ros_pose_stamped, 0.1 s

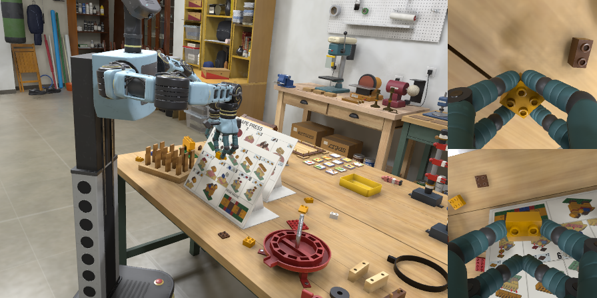R 435 -115 1051, 0 0 -100, -55 84 0, 25, tips 18 -19 130, 19 22 131, -19 5 125, -19 -5 125. L 290 679 835, 0 0 -100, -100 6 0, 1, tips 19 7 130, 19 -10 130, -19 -15 130, -19 15 129. Base. Camera 544 -1370 1501, -9 94 -33, 99 12 7
right_pose: {position: {x: 0.4351, y: -0.1150, z: 1.0505}, orientation: {x: -0.285, y: 0.959, z: 0.000, w: 0.001}}
right_gripper: {position: 0.0246}
right_thumb: {thumb_x: 0.0183, thumb_y: -0.0191, thumb_z: 0.1300}
right_index: {index_x: 0.0186, index_y: 0.0218, index_z: 0.1308}
right_middle: {middle_x: -0.0186, middle_y: 0.0051, middle_z: 0.1254}
right_ring: {ring_x: -0.0186, ring_y: -0.0049, ring_z: 0.1254}
left_pose: {position: {x: 0.2903, y: 0.6789, z: 0.8349}, orientation: {x: 0.685, y: -0.729, z: 0.000, w: 0.001}}
left_gripper: {position: 0.0009}
left_thumb: {thumb_x: 0.0193, thumb_y: 0.0069, thumb_z: 0.1302}
left_index: {index_x: 0.0186, index_y: -0.0103, index_z: 0.1297}
left_middle: {middle_x: -0.0186, middle_y: -0.0146, middle_z: 0.1296}
left_ring: {ring_x: -0.0186, ring_y: 0.0150, ring_z: 0.1291}
base: {forward: 0.0000, left: 0.0000, turn_left: 0.000}

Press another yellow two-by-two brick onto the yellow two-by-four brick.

right_pose: {position: {x: 0.4348, y: -0.1152, z: 1.0507}, orientation: {x: -0.285, y: 0.959, z: 0.000, w: 0.001}}
right_gripper: {position: 0.0100}
right_thumb: {thumb_x: 0.0183, thumb_y: 0.0060, thumb_z: 0.1190}
right_index: {index_x: 0.0166, index_y: -0.0192, index_z: 0.1058}
right_middle: {middle_x: -0.0186, middle_y: -0.0159, middle_z: 0.1112}
right_ring: {ring_x: -0.0186, ring_y: 0.0161, ring_z: 0.1113}
left_pose: {position: {x: 0.2899, y: 0.6781, z: 0.8958}, orientation: {x: 0.684, y: -0.729, z: 0.001, w: 0.002}}
left_gripper: {position: 0.0000}
left_thumb: {thumb_x: 0.0183, thumb_y: -0.0031, thumb_z: 0.1252}
left_index: {index_x: 0.0186, index_y: 0.0027, index_z: 0.1237}
left_middle: {middle_x: -0.0186, middle_y: -0.0036, middle_z: 0.1246}
left_ring: {ring_x: -0.0186, ring_y: 0.0050, ring_z: 0.1251}
base: {forward: 0.0001, left: 0.0001, turn_left: 0.000}
